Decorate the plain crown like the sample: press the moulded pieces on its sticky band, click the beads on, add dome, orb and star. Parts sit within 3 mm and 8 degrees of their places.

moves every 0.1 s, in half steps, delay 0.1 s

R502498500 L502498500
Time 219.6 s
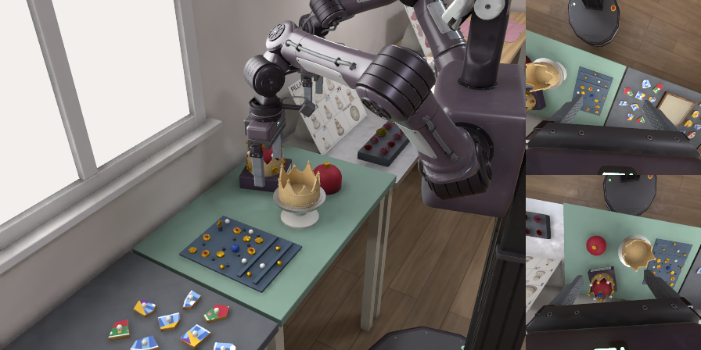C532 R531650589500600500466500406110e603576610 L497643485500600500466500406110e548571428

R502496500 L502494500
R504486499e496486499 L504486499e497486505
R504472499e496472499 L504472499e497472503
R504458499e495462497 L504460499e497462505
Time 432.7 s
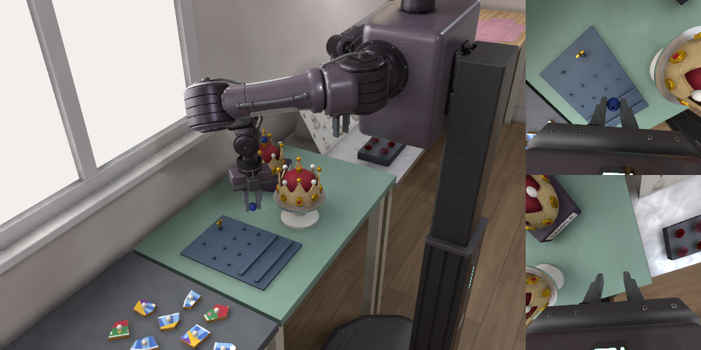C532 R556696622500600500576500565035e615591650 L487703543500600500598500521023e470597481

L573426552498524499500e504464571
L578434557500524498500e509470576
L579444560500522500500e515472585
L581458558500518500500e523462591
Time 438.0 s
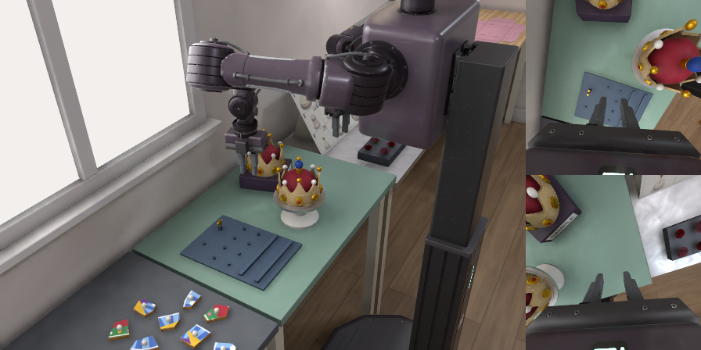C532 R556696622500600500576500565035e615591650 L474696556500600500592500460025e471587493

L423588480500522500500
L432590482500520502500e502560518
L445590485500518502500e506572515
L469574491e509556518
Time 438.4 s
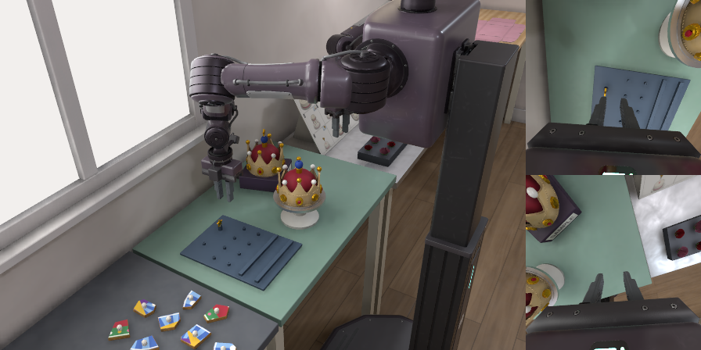C532 R556696622500600500576500565035e615592650 L460714553500600499585500448025e472599496

L491554496502504500500
L502528500
L501508498
L501498498500500502500
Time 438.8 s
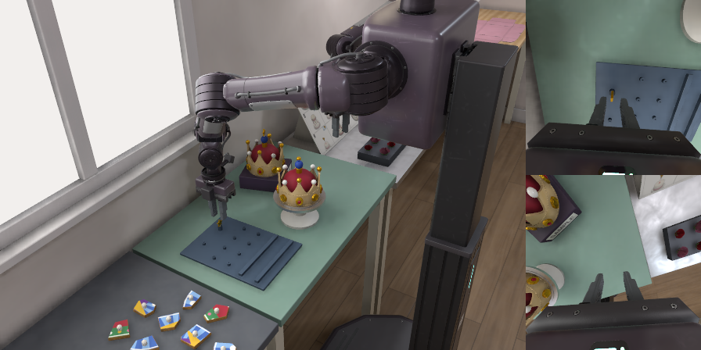C532 R556696622500600500576500565035e615592650 L457724553500600500583500445025e473604498

hold
hold
L498504500
L496510501500498500500
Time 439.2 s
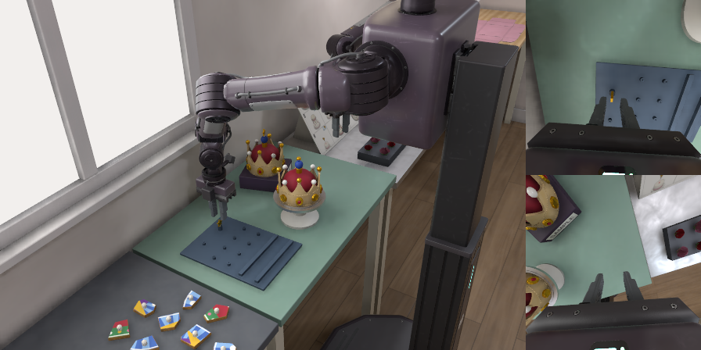C532 R556696622500600500576500565035e615592650 L457724553500600500583500445025e473605499

L498522500
L502530500
L501528498
L501520498e507524504
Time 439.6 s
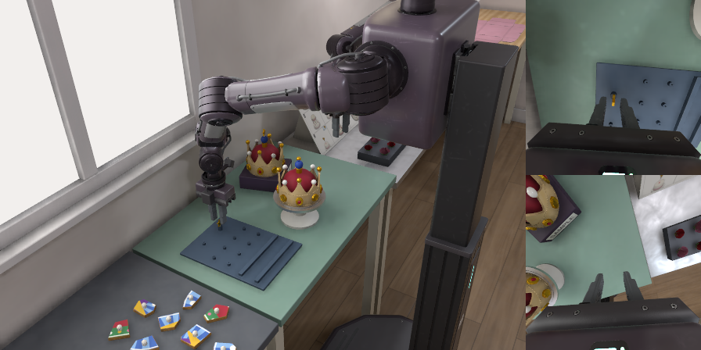C532 R556696622500600500576500565035e615592650 L456730553500600500584500445025e474609501

L501510498
hold
hold
L502498500500500500497
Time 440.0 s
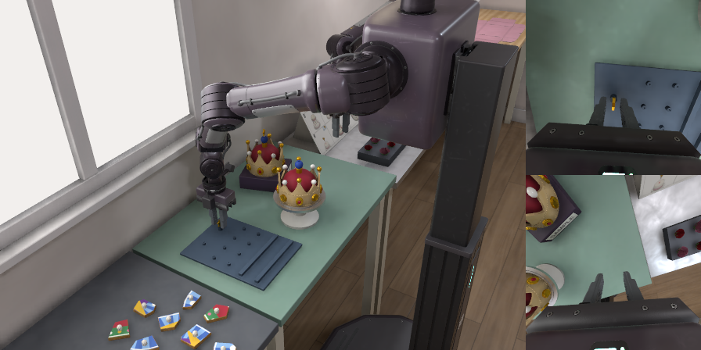C532 R556696622500600500576500565035e615592650 L456732553500600500584500445025e475611501

hold
hold
L501498498502500500497
hold
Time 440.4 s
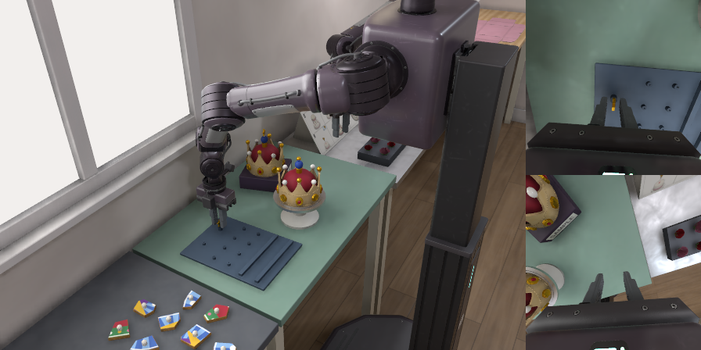C532 R556696622500600500576500565035e615592650 L456732553500600500584500445019e475611501

L501498498500500502497
hold
L501498498500500500497
hold
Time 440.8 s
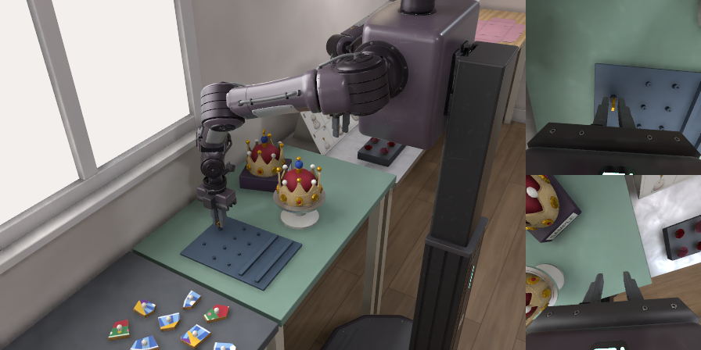C532 R556696622500600500576500565035e615592650 L457732553500600500584500445013e475611501

L500498498500500500497
hold
L501500498500500500497
hold
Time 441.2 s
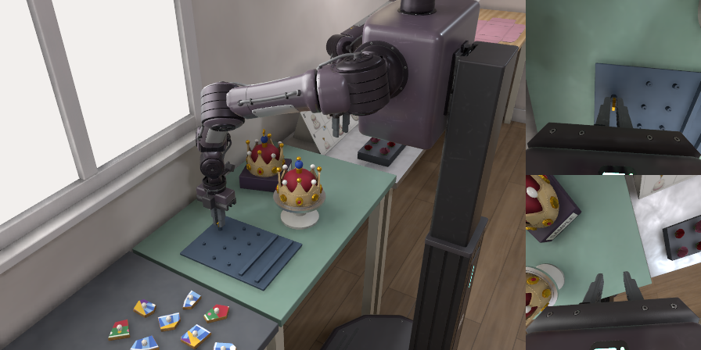C532 R556696622500600500576500565035e615592650 L456732553500600500584500445005e475611501

L501498498500500500497
hold
hold
L501498498500500500507
hold
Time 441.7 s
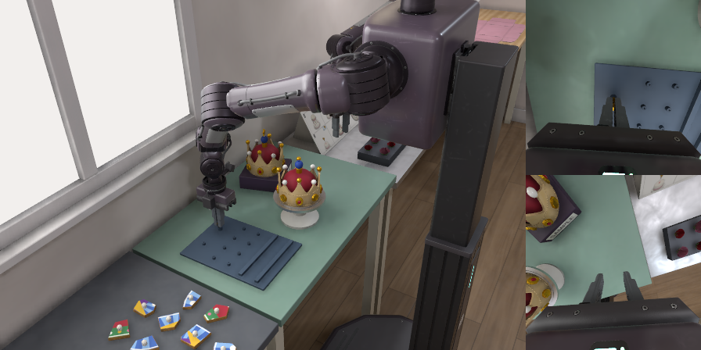C532 R556696622500600500576500565035e615592650 L456732553500600500584500445003e475611501

hold
hold
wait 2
L506472499502504500500
L515444500502508500500
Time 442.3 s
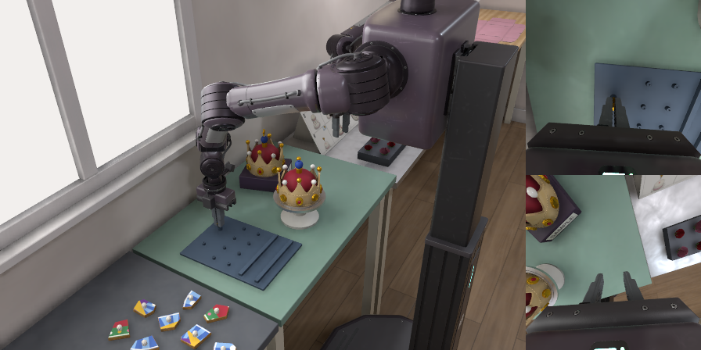C532 R556696622500600500576500565035e615592650 L457729553500600500583500444004e474609500

L534424506500518500500
L553412507498530500500
L566406510498538500500
L573408512500542500500
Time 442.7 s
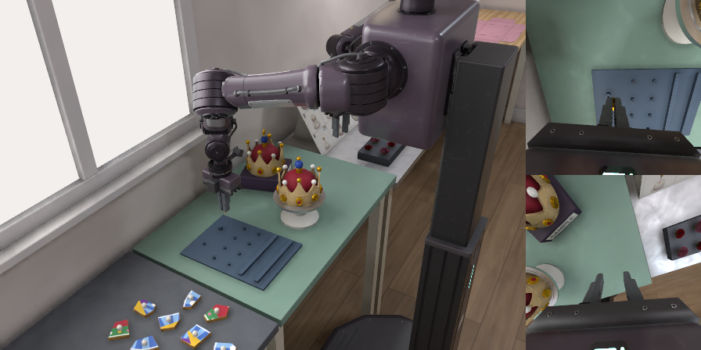C532 R556696622500600500576500565035e615592650 L467711555499600500570501429003e472596496

L578412515500546498500
L580416515498550499500
L584422516498550500500
L589426519500548500500
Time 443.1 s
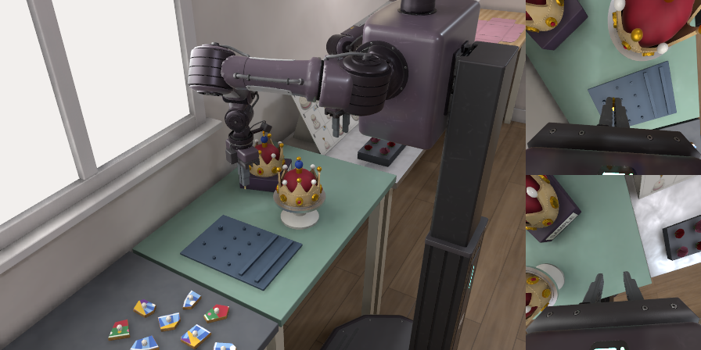C532 R556696622500600500576500565035e615592650 L482694559499600500543500410003e473583497

L596434519500546498500
L599444518498544499500
L601456518500540500500
L595470517500532500500
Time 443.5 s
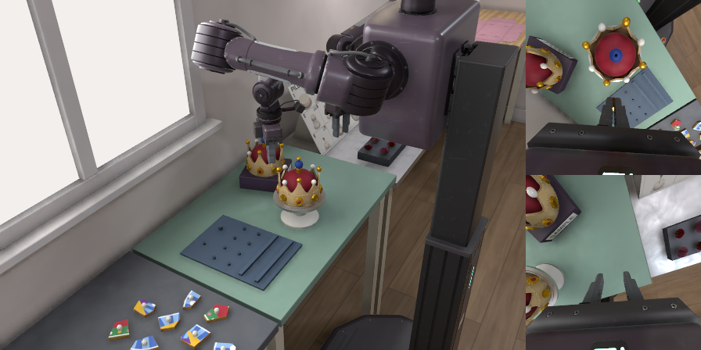C532 R556696622500600500576500565035e615592650 L504680563499600500510500400003e477576506

L571488513500522498500
L547502507500512498500
L523504502
L506502499500502500500
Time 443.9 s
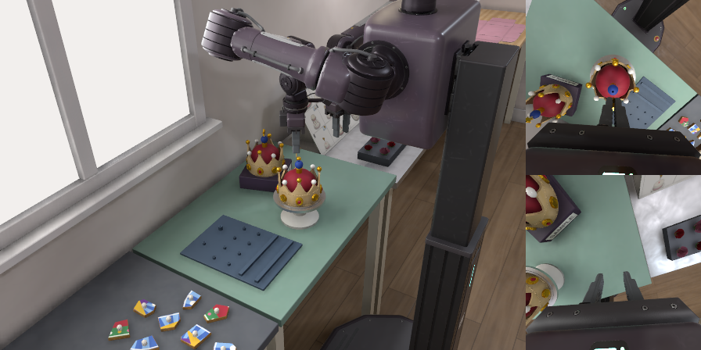C532 R556696623500600500576500565035e615592650 L518678567500600500495500400003e480576513

hold
hold
L499504496
L499510496502498501500
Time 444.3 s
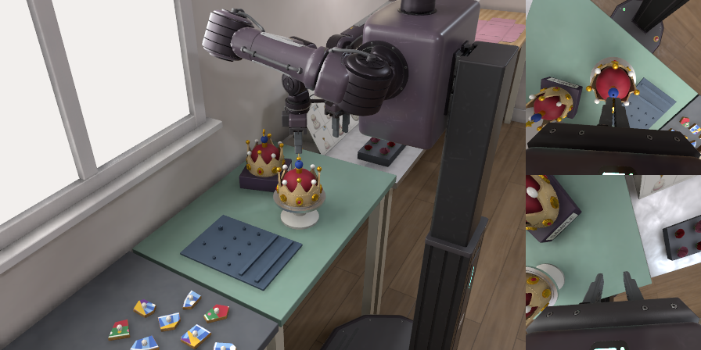C532 R556696622500600500576500565035e615592650 L518679566500600499494499400003e480576513

L500512498
L501512498
L501510498
L501510498
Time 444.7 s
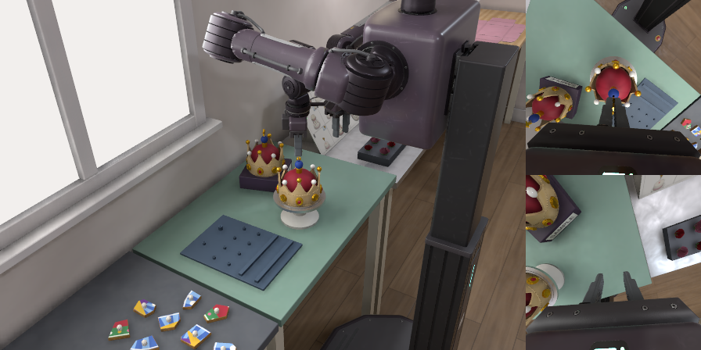C532 R556696622500600500576500565035e615592650 L518682566499600500495500400003e479578514

hold
hold
hold
L499502496
